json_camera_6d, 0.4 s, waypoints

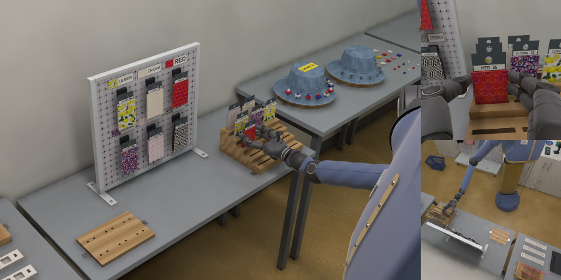R 171 -26 2185, -68 -43 60, 72 -25 65, 73, tips 0 -50 177, 15 44 178, -15 48 178. Base. Camera 2076, 5 -83 -56
{"arm": {"position": [0.171, -0.026, 2.185], "rotation": [0.128, -0.869, -0.477, 0.723, -0.248, 0.645], "gripper": 0.073, "thumb": [0.000, -0.050, 0.177], "index": [0.015, 0.044, 0.178], "middle": [-0.015, 0.048, 0.178]}, "base": [0.000, 0.000, 0.000]}

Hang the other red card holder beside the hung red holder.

{"arm": {"position": [0.170, -0.072, 2.149], "rotation": [0.128, -0.869, -0.477, 0.723, -0.248, 0.645], "gripper": 0.058, "thumb": [0.000, -0.046, 0.177], "index": [0.015, 0.041, 0.177], "middle": [-0.015, 0.044, 0.178]}, "base": [0.000, 0.000, 0.000]}
